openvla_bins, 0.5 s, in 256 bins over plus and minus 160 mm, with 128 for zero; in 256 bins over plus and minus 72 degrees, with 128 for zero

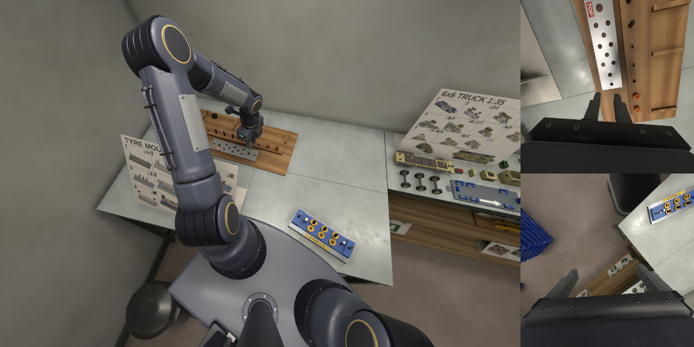R 558 211 361, 0 47 88, -62 -69 37, 110. L -37 -125 838, 0 48 88, 56 -73 40, 24. Base. Head 35 61. Camera 1576, 0 -48 -88

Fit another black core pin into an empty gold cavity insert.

128 128 128 128 128 128 255 69 73 167 128 128 128 55 128 128 128 128 128
